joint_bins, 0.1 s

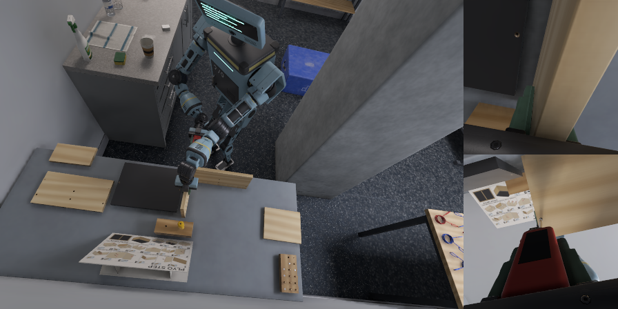R joints 60 5 -103 83 -60 -48 -66, 427 185 891, 70 71 1, -71 70 0, 42. L joints 68 -5 37 52 144 88 21, 623 385 876, 12 13 -98, -72 69 0, 18. Torso joints 494. Base. Camera 824 739 2058, -41 -29 -87, -77 62 15

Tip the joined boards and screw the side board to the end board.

128 128 128 127 128 128 129 74 128 128 128 128 128 128 128 0 128 128 128 128
